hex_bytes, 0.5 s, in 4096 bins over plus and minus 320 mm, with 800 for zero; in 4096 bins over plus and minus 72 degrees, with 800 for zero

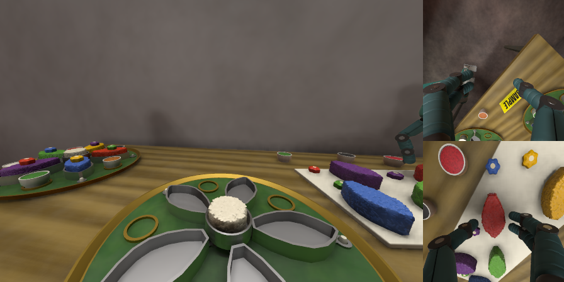R 484 114 282, -1 100 1, 56 1 -83, 53, tips 0 -35 146, 12 34 147, -12 34 147. L -482 14 -11, 0 100 -1, -43 0 90, 70, tips 0 44 145, 12 -43 146, -12 -43 147. Base. Camera 167, 0 23 97, 100 0 0

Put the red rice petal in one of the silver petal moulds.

80080083D800800800CAC80081E7FE8007DE8008007E27FE800800800800800800725800800800800800800800800800800800800
